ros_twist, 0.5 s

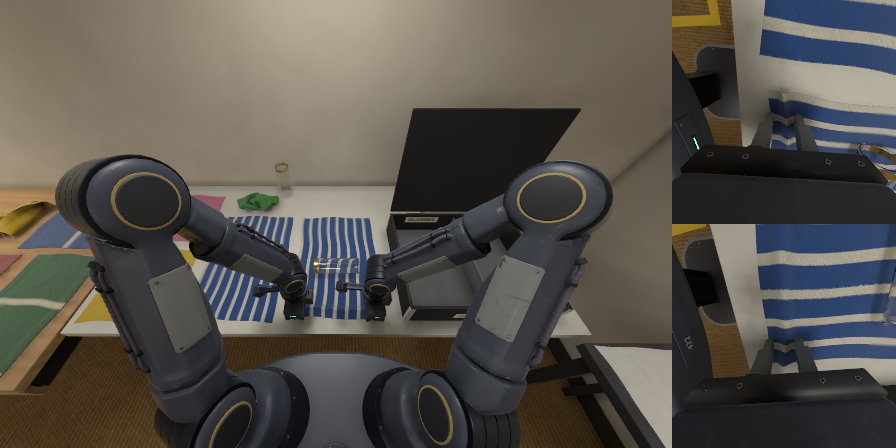R 295 -100 13, 0 0 -100, 100 0 0, 29. L 299 106 14, 0 0 -100, 100 0 0, 29. Base. Head 0 49. Camera 50 0 687, 66 0 -75, 0 -100 0

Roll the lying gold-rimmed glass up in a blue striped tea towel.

right_twist: {linear: {x: 0.011, y: 0.001, z: 0.000}, angular: {x: 0.00, y: 0.00, z: 0.00}}
right_gripper: {position: 0.017}
left_twist: {linear: {x: 0.011, y: 0.000, z: 0.000}, angular: {x: 0.00, y: -0.01, z: 0.00}}
left_gripper: {position: 0.016}
cmd_vel: {linear: {x: 0.000, y: 0.000}, angular: {z: 0.000}}
head: {pan: 0.00, tilt: 0.00}
